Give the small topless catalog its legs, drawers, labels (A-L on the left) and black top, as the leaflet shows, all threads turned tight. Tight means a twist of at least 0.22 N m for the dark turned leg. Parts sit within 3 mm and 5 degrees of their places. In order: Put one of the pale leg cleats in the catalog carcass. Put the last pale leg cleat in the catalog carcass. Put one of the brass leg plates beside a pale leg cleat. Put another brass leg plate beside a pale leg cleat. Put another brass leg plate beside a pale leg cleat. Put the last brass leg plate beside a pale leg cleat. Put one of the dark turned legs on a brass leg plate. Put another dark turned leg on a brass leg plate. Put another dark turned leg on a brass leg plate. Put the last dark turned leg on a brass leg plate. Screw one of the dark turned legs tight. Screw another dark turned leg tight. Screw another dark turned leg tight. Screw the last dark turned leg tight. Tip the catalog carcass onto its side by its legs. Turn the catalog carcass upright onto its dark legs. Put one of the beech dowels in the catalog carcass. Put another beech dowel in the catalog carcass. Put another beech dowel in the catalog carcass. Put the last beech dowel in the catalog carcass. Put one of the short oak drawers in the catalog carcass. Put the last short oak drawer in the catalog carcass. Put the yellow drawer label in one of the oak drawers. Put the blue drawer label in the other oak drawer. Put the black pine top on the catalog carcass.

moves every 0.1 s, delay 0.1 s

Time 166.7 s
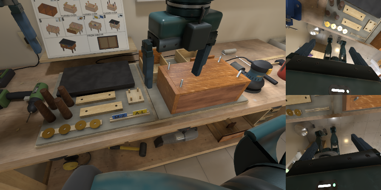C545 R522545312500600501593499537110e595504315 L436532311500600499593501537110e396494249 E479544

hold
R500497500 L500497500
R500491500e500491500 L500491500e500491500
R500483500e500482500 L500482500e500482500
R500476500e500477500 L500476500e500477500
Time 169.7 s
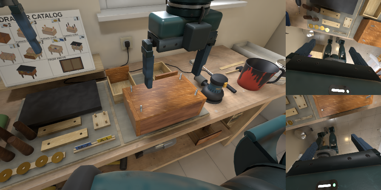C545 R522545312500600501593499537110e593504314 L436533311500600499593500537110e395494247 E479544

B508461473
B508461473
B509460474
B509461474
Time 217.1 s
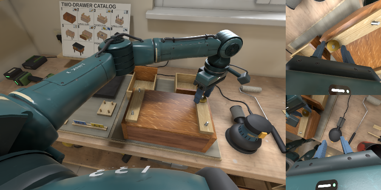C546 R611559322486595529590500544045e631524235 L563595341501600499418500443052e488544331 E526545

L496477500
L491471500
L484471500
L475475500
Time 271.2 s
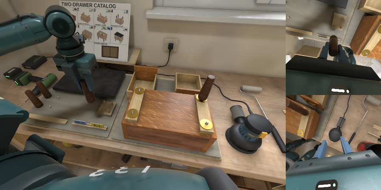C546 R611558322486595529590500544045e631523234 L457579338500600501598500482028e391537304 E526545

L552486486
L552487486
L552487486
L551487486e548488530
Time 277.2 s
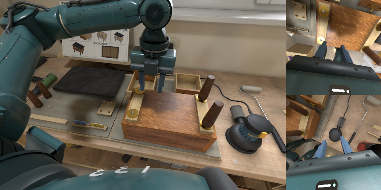C546 R611559322486595529590500544045e631523234 L511571328501600500598499481045e437528335 E526545

L450510518
L449511519
L449511519
L449510518
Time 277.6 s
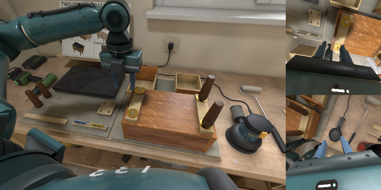C546 R611558322486595529590500544045e631523234 L487576337500600500598500481045e416533327 E526545

L449510518
L449511518
L449511519
L450511519
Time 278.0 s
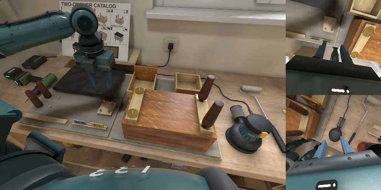C546 R611558322486595529590500544045e631523234 L465580345500600501598500481045e399536314 E526545

L450511518
L449510518
L449510518
L449510518
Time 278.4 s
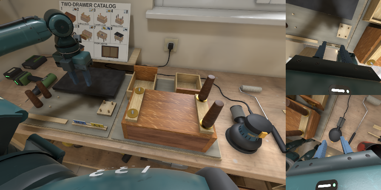C546 R611558322486595529590500544045e631523234 L443585352500600501598500481045e390538302 E526545

L450511519
L449511519
L449511519
L449511518
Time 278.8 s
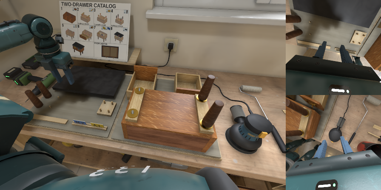C546 R611558322486595529590500544045e631523234 L421590360499600501598501481045e386537294 E526545

L450511518
L450510518500500500500
L450510519
L450511519
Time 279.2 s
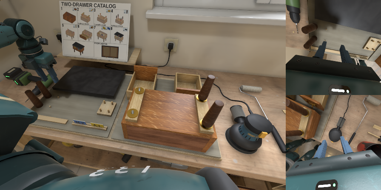C546 R611558322486595529590500544045e631523234 L399594368500600500598500481045e385537293 E526545

L453511518
L459509515501500500500
L471506511
L485503507
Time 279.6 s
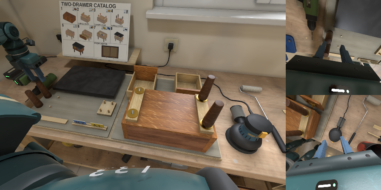C546 R611558322486595529590500544045e631523234 L382598374500600500598500481045e388539299 E526545

L494501504
hold
L499500501
hold
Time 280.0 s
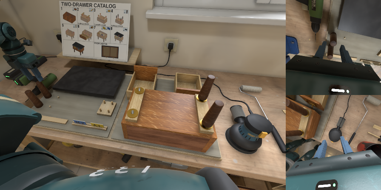C546 R611558322486595529590500544045e631523234 L377599376500600501598500481045e390539301 E526545

hold
hold
L500510500
L500520500
L500526500
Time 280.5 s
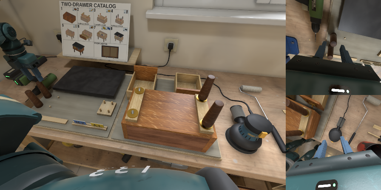C546 R611558322486595529590500544045e631523234 L377599376500600501598500481045e390539302 E526545

L501525500500499500500
L501520500
L500514500
L499507500
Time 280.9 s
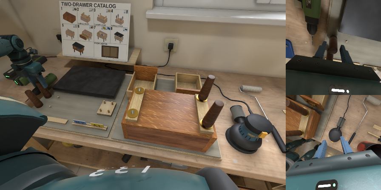C546 R611558322486595529590500544045e631523234 L377610376500600501598500482045e391541303 E526545

hold
hold
L501500500500500500460
L500500500500500500460
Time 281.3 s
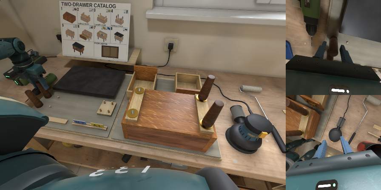C546 R611558322486595529590500544045e631523234 L377612376500600501598500482044e391541303 E526545

L500500500500500500460
hold
hold
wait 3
L500492500
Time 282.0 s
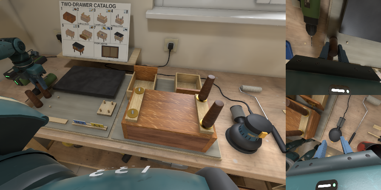C546 R611558322486595529590500544045e631523234 L377612376500600501598500482028e391541303 E526545

L501483500
L506474499
L514471497
L528474494
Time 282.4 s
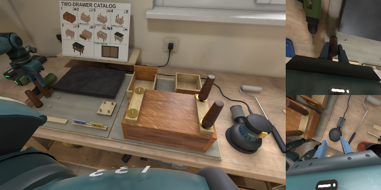C546 R611558322486595529590500544045e631523234 L378606376500600501598500482028e390540302 E526545

L540480492
L547484491
L550486490
L551486490499500500500
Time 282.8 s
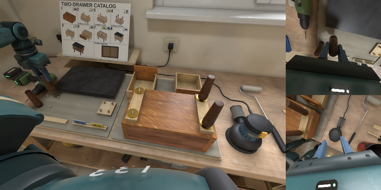C546 R611558322486595529590500544045e631523234 L393597373499600501598501482028e387538297 E526545

L551486490
L551486491
L551486491
L551486491
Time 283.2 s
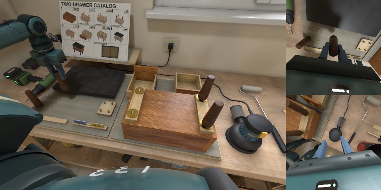C546 R611558322486595529590500544045e631523234 L415591369499600501598501482028e388538298 E526545

L550486490
L550486490
Re500501500 L551486491e515499521
L551486491
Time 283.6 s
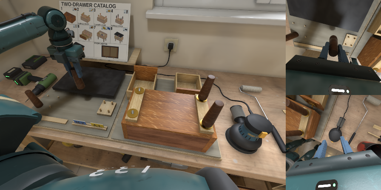C546 R611558322486595529590500544045e631523234 L434585365499600501598501482028e392539305 E526545

L551485490
L551486490
L550486491
L550486491
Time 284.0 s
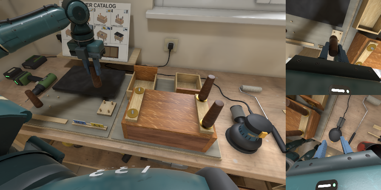C546 R611558322486595529590500544045e631523235 L459578361500600501598500482028e401538315 E526545

L551485490
L551485490e536493524
L550486491e537492522
L548488491e539492520
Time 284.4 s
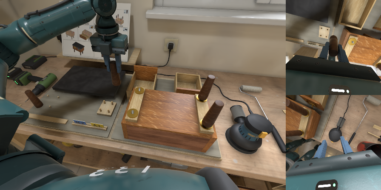C546 R610559322486595529590500544045e631523234 L480572357500600500598500482028e414537326 E526545

L545492491e534488515
L534502494e526490510
L521512496e514498505
L509513498
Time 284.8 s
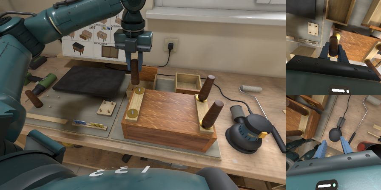C546 R610559322486595528590500544045e631523235 L499570353500600500598500482028e428533333 E526545

L503509499
L500504500
hold
hold
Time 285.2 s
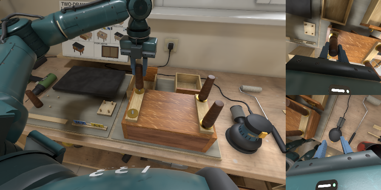C546 R611558322486595529590500544045e631523234 L501574352500600500598500482028e430534334 E526545

L500500500
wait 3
L500502500
L500503500
L500504500
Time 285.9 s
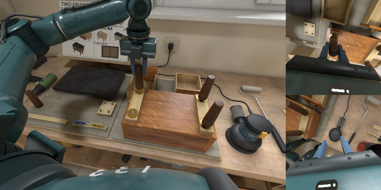C546 R611558322486595529590500544045e631523234 L501574353500600500598500482028e430534334 E526545

L500505500
L500506500
L500506500
L500505500
